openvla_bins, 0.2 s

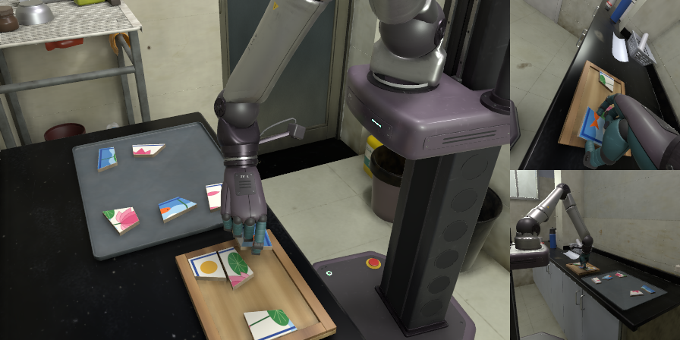R -5 122 855, -2 77 64, 14 63 -76, 33, tips 15 14 113, 15 79 114, 6 45 63, -10 42 56, -22 42 51. Base. Camera 623, -1 -83 -56

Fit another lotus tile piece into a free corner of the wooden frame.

130 131 126 128 122 123 47 128 128 128 128 128 128 128 128 128 128 128 128 128 128 128 128 128 128
